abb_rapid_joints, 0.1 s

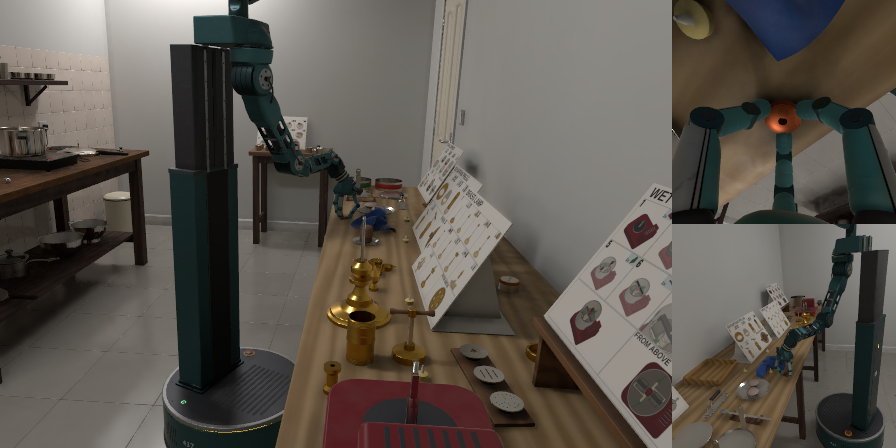R joints -84 29 64 -31 -67 -127, 183 501 15, 0 0 -100, -80 -60 0, 30, tips 0 -24 152, 19 11 150, -21 12 151. Torso joints 714. Base. Camera 1040 -1343 535, -42 87 -26, 89 44 4
MoveAbsJ [-84.3,29.1,63.9,-31.2,-66.8,-126.6], vmax, fine, tool0;
g_MoveTo 30.2;
Set_thumb [0.0,-24.2,151.7];
Set_index [19.1,11.1,150.5];
Set_middle [-20.7,12.0,151.4];
Set_torso [713.7];
Set_base [0.0,0.0,0.0];

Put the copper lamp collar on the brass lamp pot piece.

MoveAbsJ [-84.3,29.0,67.9,-30.5,-70.1,-128.6], vmax, fine, tool0;
g_MoveTo 15.1;
Set_thumb [0.0,0.2,139.0];
Set_index [-8.6,-5.2,132.6];
Set_middle [9.7,-5.7,132.0];
Set_base [-0.2,0.0,0.0];
